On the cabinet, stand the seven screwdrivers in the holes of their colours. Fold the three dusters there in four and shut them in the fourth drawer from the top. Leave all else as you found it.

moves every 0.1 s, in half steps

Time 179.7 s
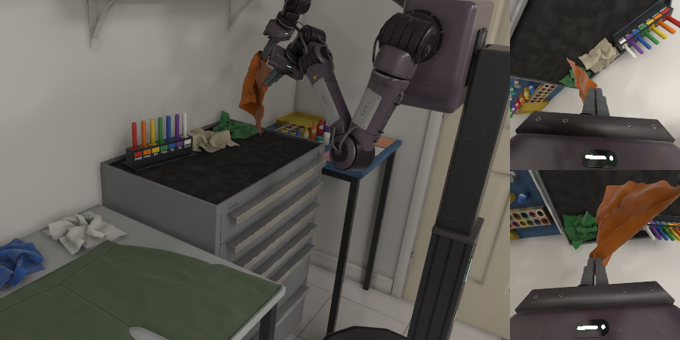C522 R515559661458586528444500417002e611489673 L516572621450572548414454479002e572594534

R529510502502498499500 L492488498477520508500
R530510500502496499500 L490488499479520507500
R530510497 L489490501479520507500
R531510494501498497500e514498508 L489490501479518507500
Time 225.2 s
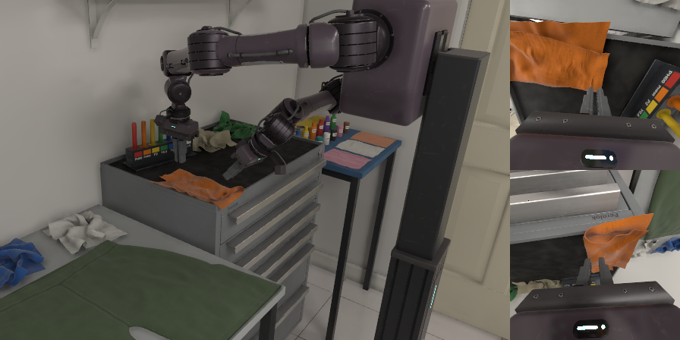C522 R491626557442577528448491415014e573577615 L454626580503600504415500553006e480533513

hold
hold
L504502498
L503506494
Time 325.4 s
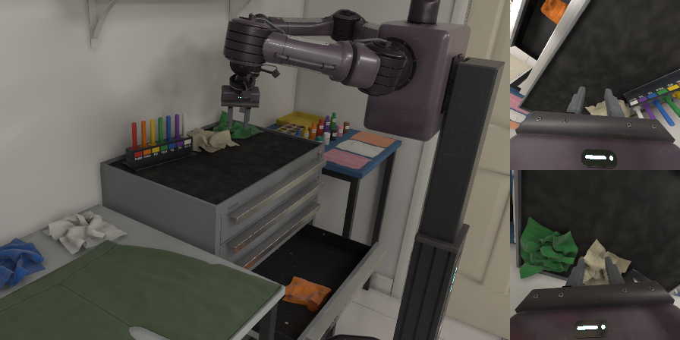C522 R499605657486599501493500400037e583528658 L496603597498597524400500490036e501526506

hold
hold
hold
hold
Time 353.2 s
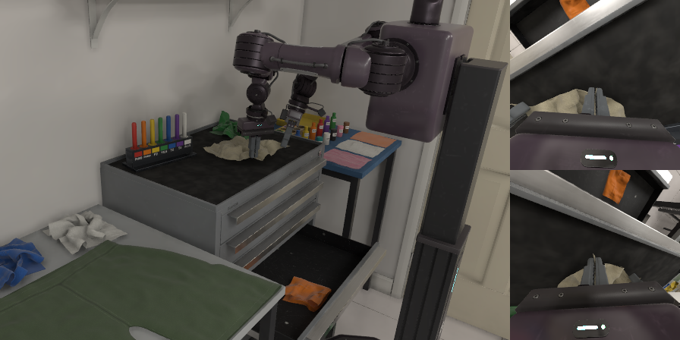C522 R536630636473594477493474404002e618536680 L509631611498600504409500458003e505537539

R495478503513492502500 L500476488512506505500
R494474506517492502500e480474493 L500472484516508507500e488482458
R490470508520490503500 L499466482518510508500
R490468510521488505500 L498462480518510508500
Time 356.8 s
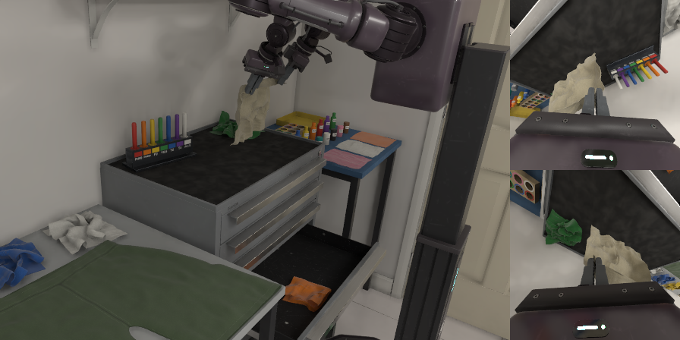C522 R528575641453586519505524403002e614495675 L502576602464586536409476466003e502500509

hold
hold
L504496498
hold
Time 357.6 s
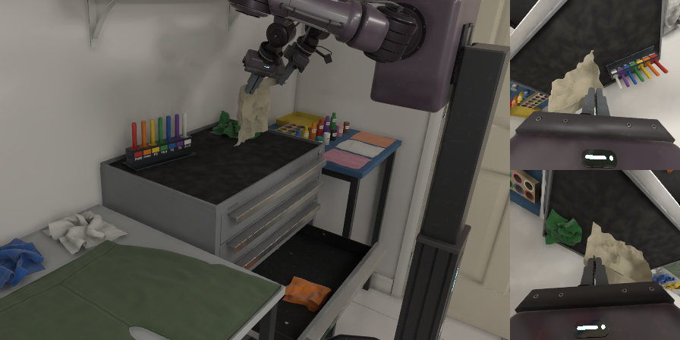C522 R528575641453586519505524403002e614496675 L502575602464586537409477466003e502500509

hold
hold
hold
hold
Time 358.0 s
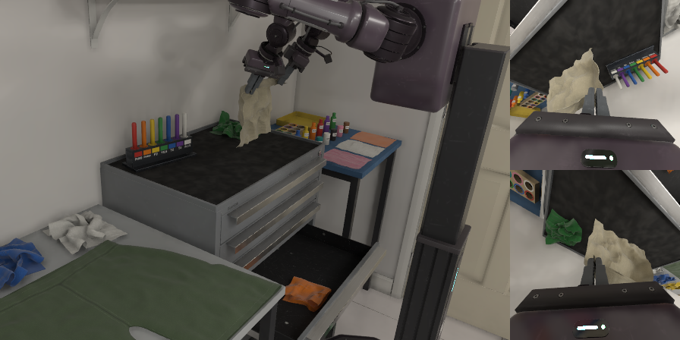C522 R528575641453586519505524403002e614496675 L502575602464586537409477466003e502500509

hold
hold
hold
hold
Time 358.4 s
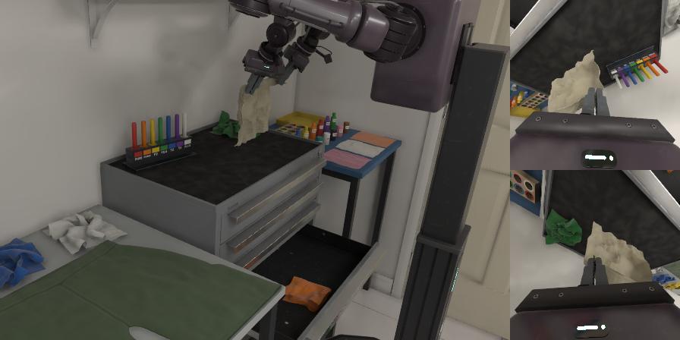C522 R528575641453586519505524403002e614496675 L502575602464586537409477466003e502500509

hold
hold
hold
hold
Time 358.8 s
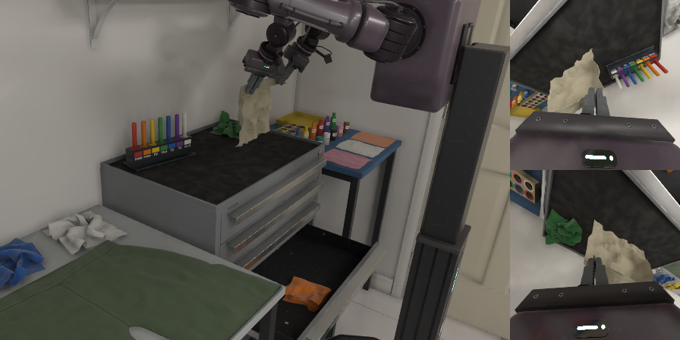C522 R528575641453586519505524403002e614496675 L502575602464586537409477466003e502500509

hold
hold
R504498500 L501498497
R506498503 L499498494
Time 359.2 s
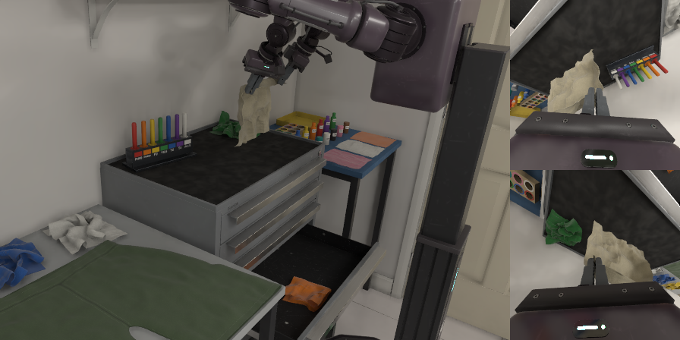C522 R528575641453586519505524403002e614496675 L502575602464586537409477466003e502500509

R506498506 L499498494
R505498504 L501498493
R507500505500502500500 L500500491
R502498499500500500500 L502498499
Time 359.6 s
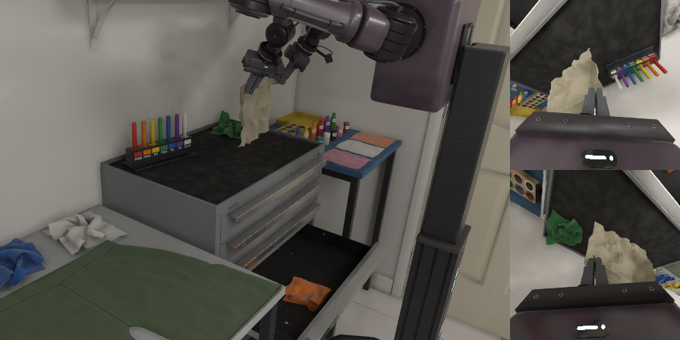C522 R529575642453586518505523403002e616496676 L502575601465586537409477467003e502501507

R501498497
R502500499502502499500
hold
hold
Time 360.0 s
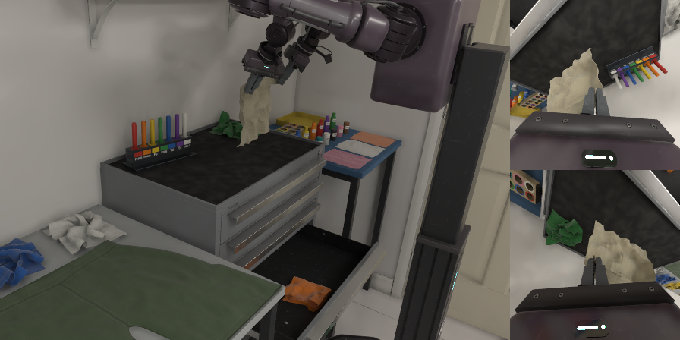C522 R528575641453586518505523403002e615496675 L502575601465586537409477466003e502501508

hold
hold
hold
hold
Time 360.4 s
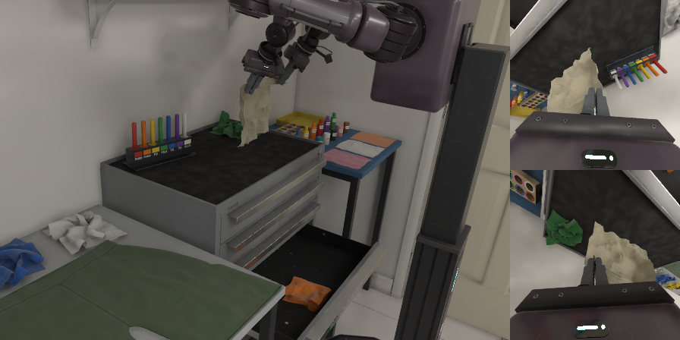C522 R528575641453586519505523403002e615496675 L502575601465586537409477466003e502501508

hold
hold
hold
hold
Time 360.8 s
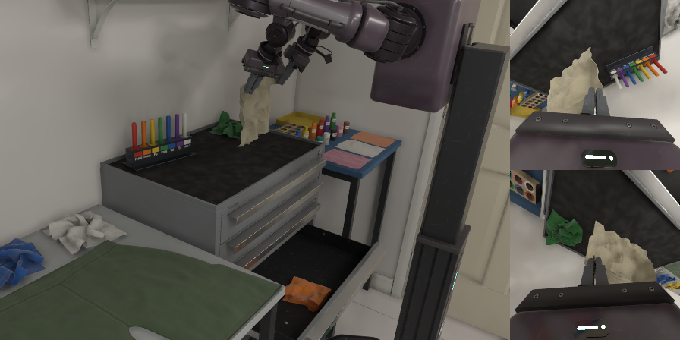C522 R528575641453586518505523403002e615496675 L502575601465586537409477466003e502501508

hold
hold
hold
hold
B497502500
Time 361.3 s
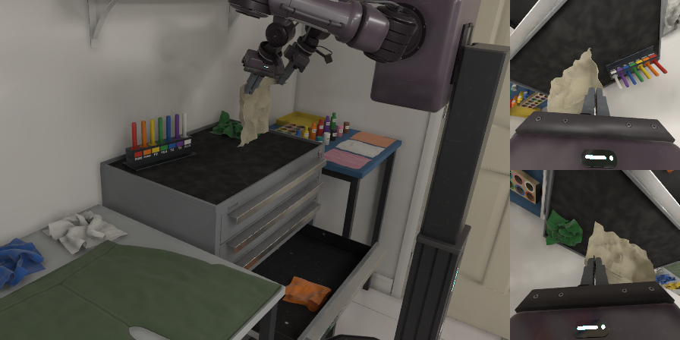C522 R528575641453586519505523403002e615496675 L502575601465586537409477466003e502501508

B489507500
B476514500
L507496487 B464521500
R509490484 L508494482501500502500 B455526500
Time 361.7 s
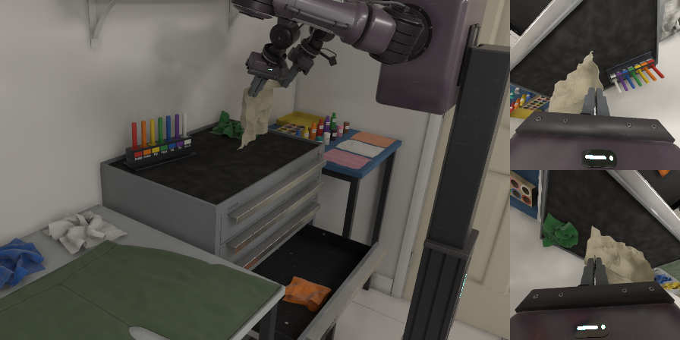C522 R533576633453587518505523403002e620496665 L506576593465586536409477467003e507500498

B451528501
B452528501
B457525500
B466520500
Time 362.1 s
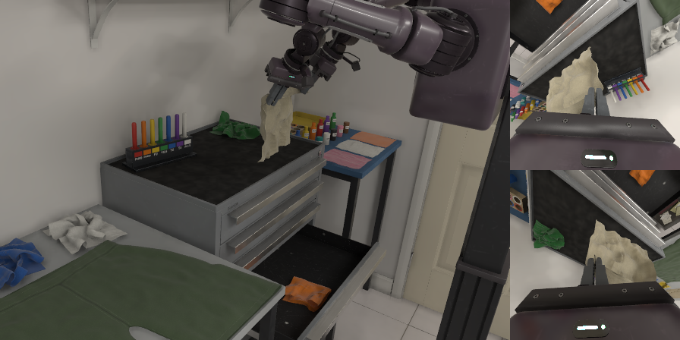C522 R545574607453586519505524403002e630496643 L518575567464586537409476466003e518501476

B478513500
B490506500
hold
hold
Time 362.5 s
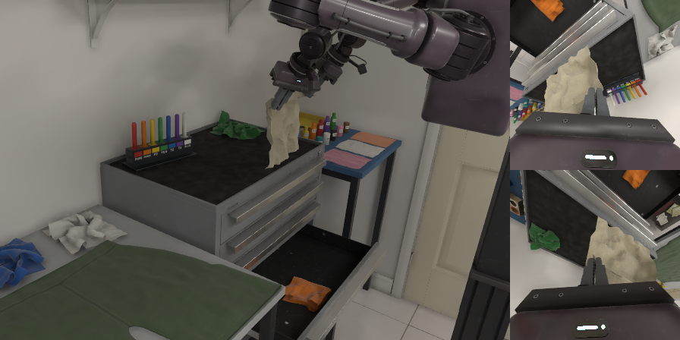C522 R547575603453586519505523403002e634496637 L520576562464586537409477466003e521501470

hold
hold
hold
hold
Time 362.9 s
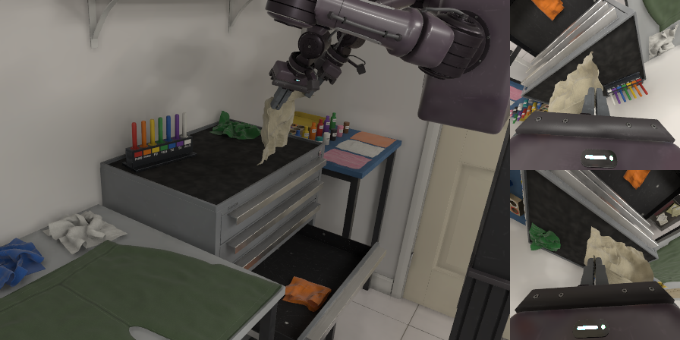C522 R547576604453586518505523403002e633496637 L520576564464586536409476466003e521500470

hold
hold
hold
hold
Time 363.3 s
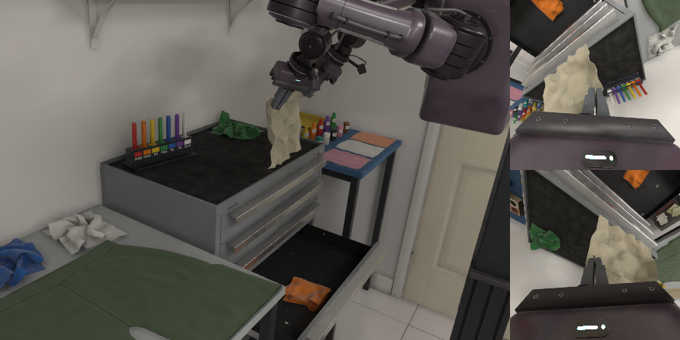C522 R547575603453586518505523403002e633496637 L520575563464586536409476466003e521501470

R504498498
hold
hold
hold
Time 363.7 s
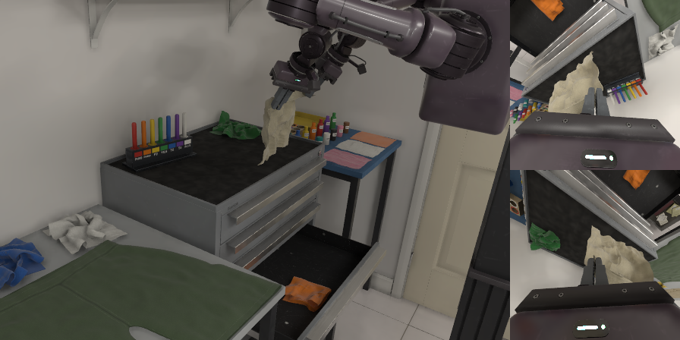C522 R547575603453586518505523403002e633496637 L521575563464586537409476466003e521501470

L502498499
hold
hold
hold
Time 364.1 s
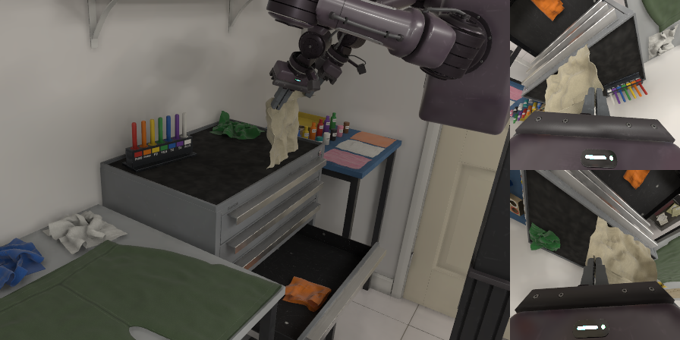C522 R547575603453586518505523403002e633496637 L521575563464586536409476466003e521500470

hold
hold
hold
hold
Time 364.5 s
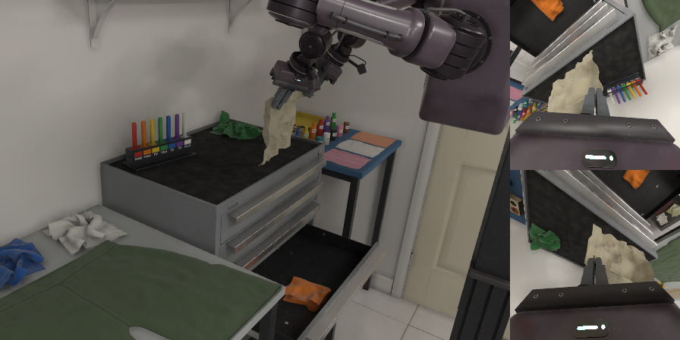C522 R547575603453586518505523403002e633496637 L521575563464586536409476466003e521500470

hold
hold
hold
hold
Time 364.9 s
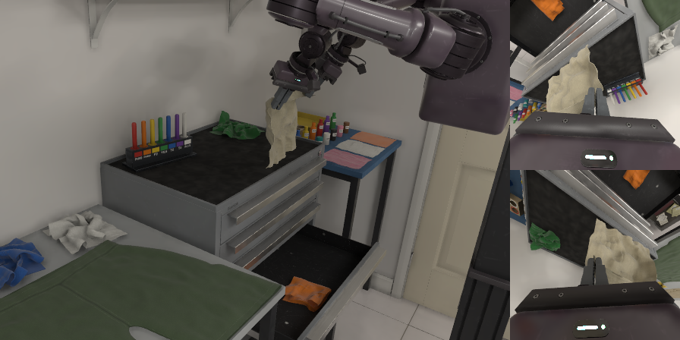C522 R547575603453586518505523403002e633496637 L521575563464586536409476466003e521500470

hold
hold
hold
hold
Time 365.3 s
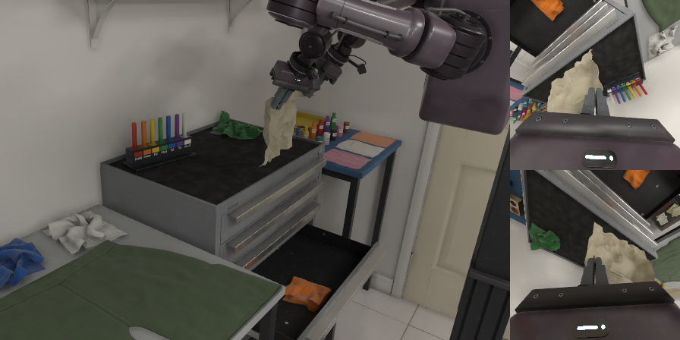C522 R547575603453586518505523403002e633496637 L521575563464586536409476466003e521500470

hold
hold
hold
hold
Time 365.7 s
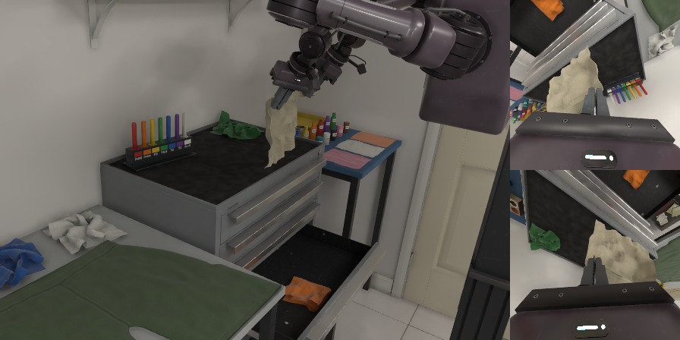C522 R547575603453586518505523403002e633496637 L521575563464586536409476466003e521500470

hold
hold
hold
hold
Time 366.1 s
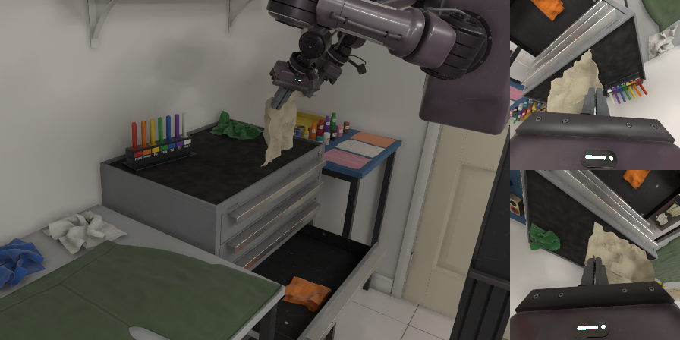C522 R547575603453586518505523403002e633496637 L521575563464586536409476466003e521500470

hold
hold
hold
hold
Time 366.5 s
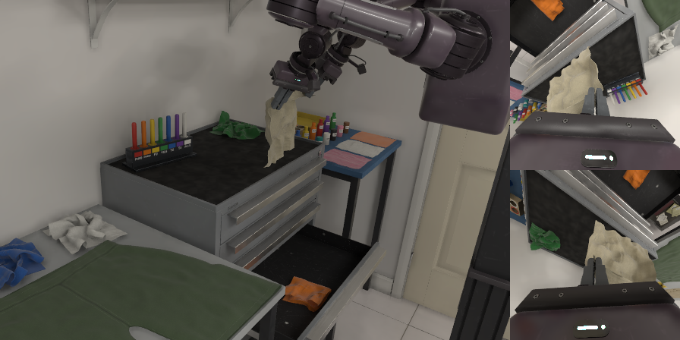C522 R547575603453586518505523403002e633496637 L521575563464586536409476466003e521500470

R504500498 L504502498
R505504497 L504504498
R507508496499500498500 L505508497499500498500
R507510496 L507510496
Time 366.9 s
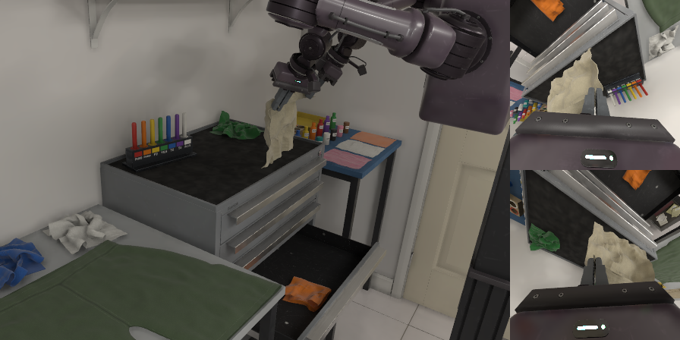C522 R547576602453587518505523403002e633496637 L521577563465586536409477466003e521501470

R507512496499500498500 L507512496499500498500
R506514494499500498500 L510512497498500496500
R506512494499502498500 L508512498
R507510496 L506510499497500499500
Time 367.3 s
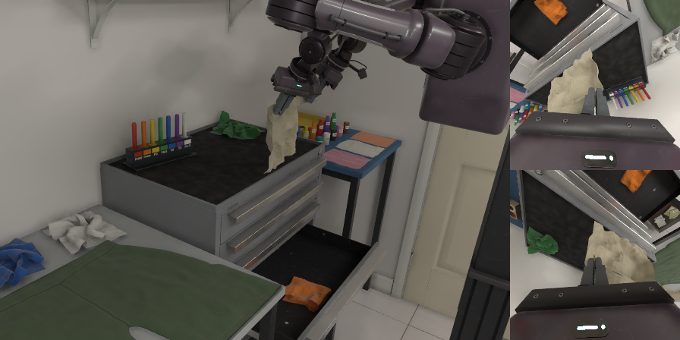C522 R548580602455587518505522403002e632498637 L522580562467587535408478467003e521502471

R505506497499500498500 L505506497
R505504497 L505504497
hold
hold
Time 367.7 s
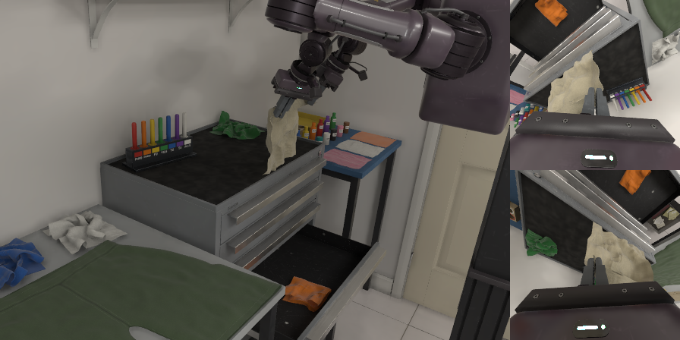C522 R549581601455588517505521402002e632498637 L523581562467588534408478467003e520503471

hold
hold
hold
hold
hold
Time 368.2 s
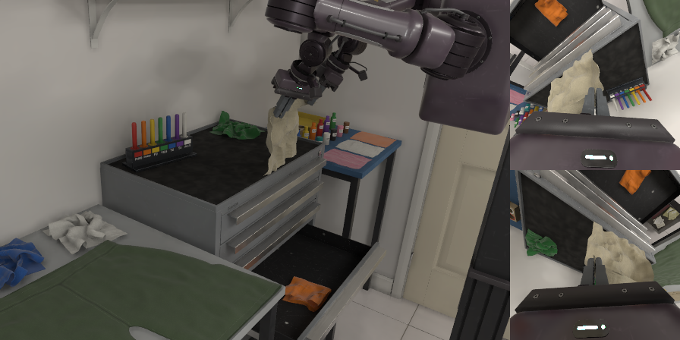C522 R549581601455588517505521402002e632498637 L523581562467588534408478467003e520503471

R502502499 L501500497
R502512499e496512497 L501510497e500512500
R502528499e496528497 L502528499e500530500
R502540499e497542499 L502542499e498544501
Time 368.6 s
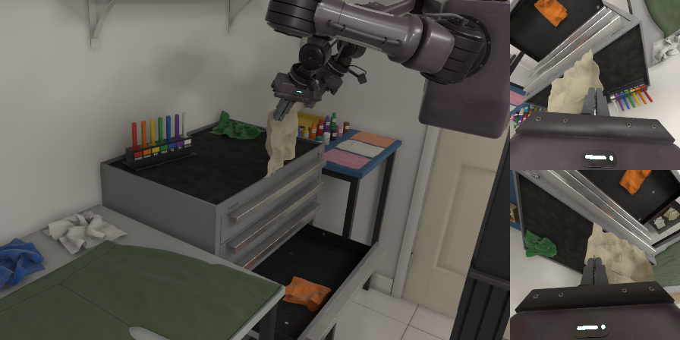C522 R549584601455588517505521402002e632501637 L523584562467588535408478467003e520506471

R502548499e496548500 L502548499e498546501
R502548499e496548500 L502548499500500500500e498546501
R504542498e497544499 L504540498e498544501
R504536498e497540499 L504536498e500540500
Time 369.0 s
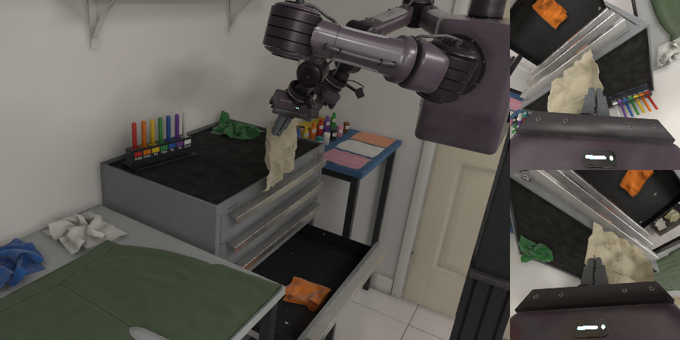C522 R549595601456588517505521402002e632512637 L523595562467588535408478467003e520516471

R504534498e497538499 L504534498e501538502
R502526499e499534498 L504526498e500534500
Re499520498 L502512499e501520497
hold
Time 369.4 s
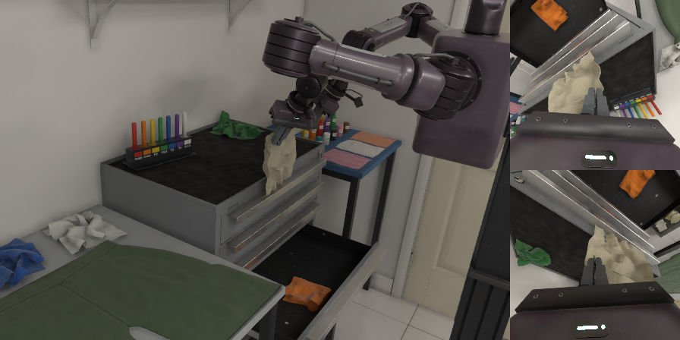C522 R549601601455588517505521402002e632518637 L523601562467588535408478467003e521523471

R504498498
hold
hold
hold
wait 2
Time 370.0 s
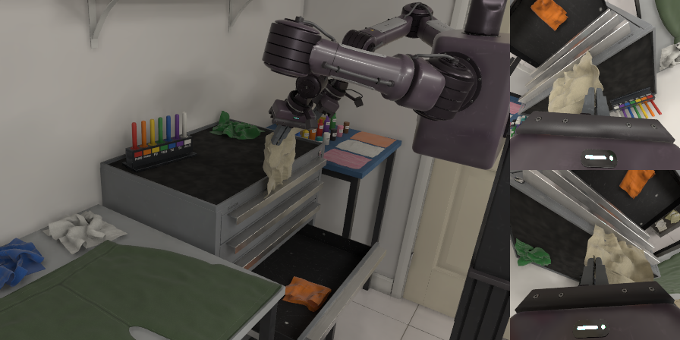C522 R549601601455588517505521402002e632518637 L523601562467588535408478467003e521522471

R498500501 L498500501
R491500505499500498500 L493500504499500498500
R486500508 L486500508
R482502512499500498500 L480500513498500496500
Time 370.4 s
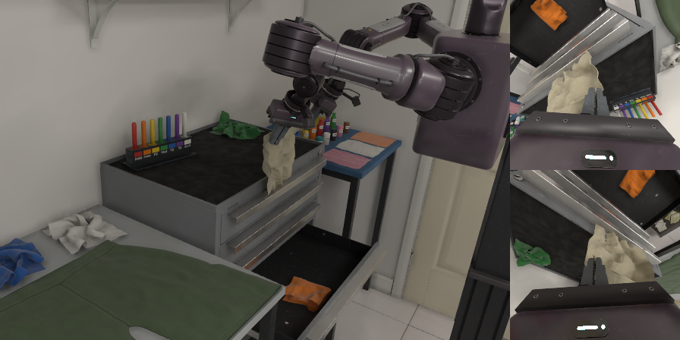C522 R547601602456588517505521402002e631518637 L521601563468588534408479467003e520523472

R476502515498500496500 L476502515498500496500
R475502516498500496500 L476504515498500496500
R475504516498500496500 L476504515498500496500
R476506515 L476506515
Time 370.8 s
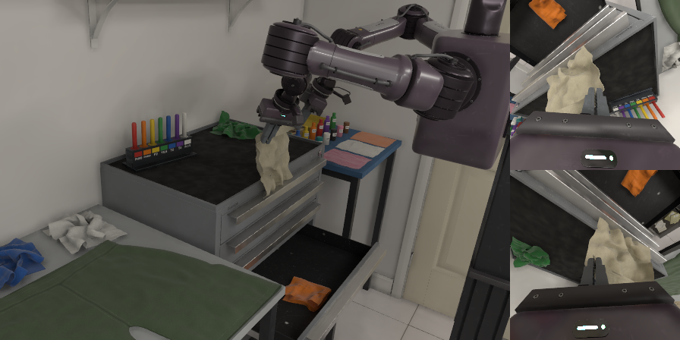C522 R542602606459590515506519402002e628519636 L516602567470590533407481467003e520524474

R478510514499500498500 L476510515499500498500
R480516513498500496500 L478516514496500497500
R480516513 L480518513
R478518514499500498500 L480518513499500498500
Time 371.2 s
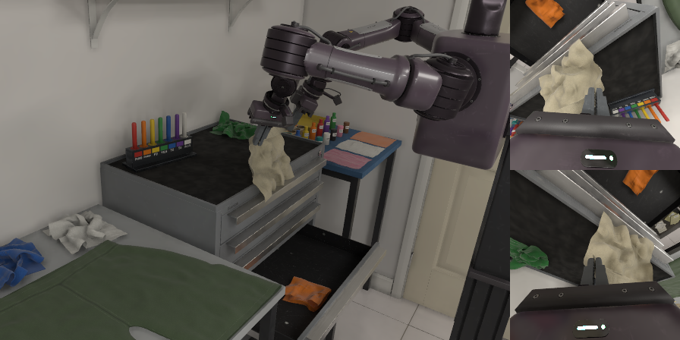C522 R535605610461591514506517402002e625521635 L509606571472591531407482468003e520526478

R480518513498500496500e479506491 L480516513498500496500
R480518513e478504489 L480518513
R480518513499500498500 L482520512499500498500e501506522
R483520511498500496500 L482520512498500496500
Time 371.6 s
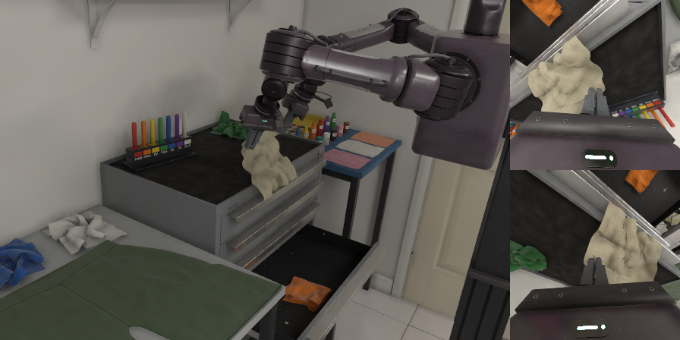C522 R530610613463592513506516401002e621523633 L505610574475592529407484468003e520527482

R483522511498500496500 L482520512498500496500
R485524510498500496500 L485524510498500496500
R489520509496500497500 L488520507498500496500
R490516508498500496500 L491516505498500496500
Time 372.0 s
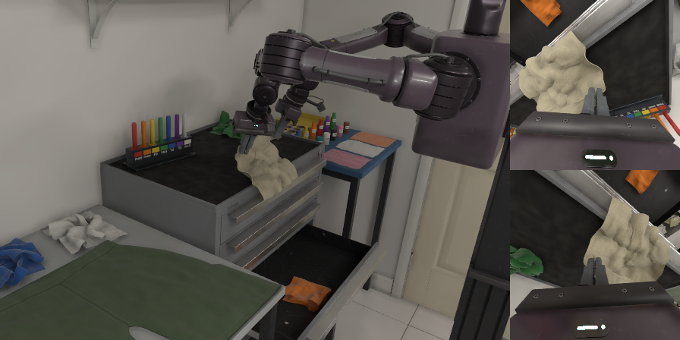C522 R527615616466593511507514401002e617526632 L501615577477593528406486468003e520530486

R493510504499500498500 L495512503
R496508502499500498500 L496508502499500498500
hold
hold
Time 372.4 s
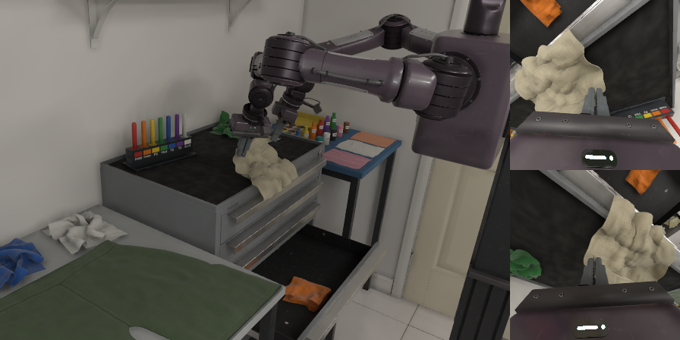C522 R525618617467594510507513401002e615527631 L499617578479594527406488469003e520531488

hold
hold
R498498501 L496498502
R493498504499500498500 L493498504499500498500
R488500507498500496500 L489500509498500496500
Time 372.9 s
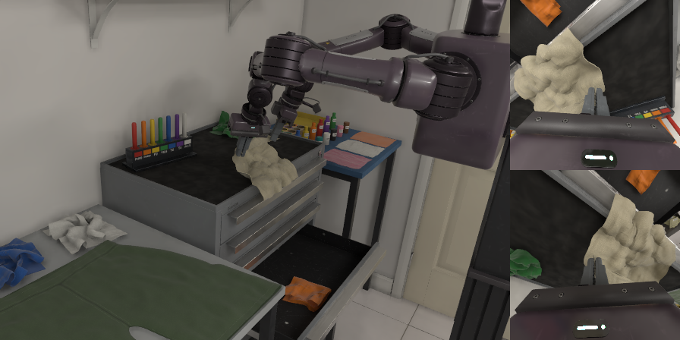C522 R524617618468594509507512401002e615527630 L498617578480594526406488469003e520531489

R485500510496500497500 L485500510498500496500
R482500512496500497500 L482500512498500496500
R480500513498500496500 L480500513496500497500
R480500513497498495500 L480500513496500497500
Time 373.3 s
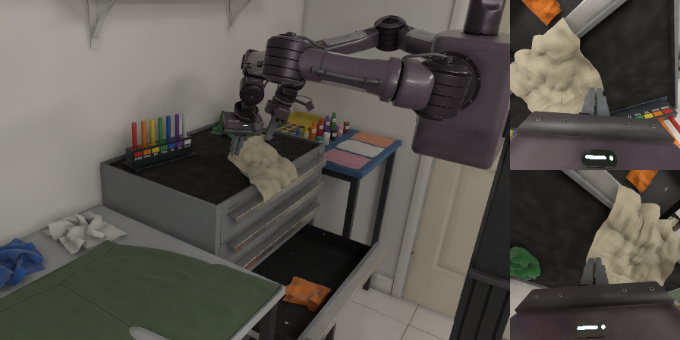C522 R520618620470595507507510401002e611528628 L494618582482595524405490469003e522532494

R482500512 L482500512498500496500
R483498511498500496500 L482500510498500496500
R487498509 L486498508498500496500
R491498505499500498500 L491498505
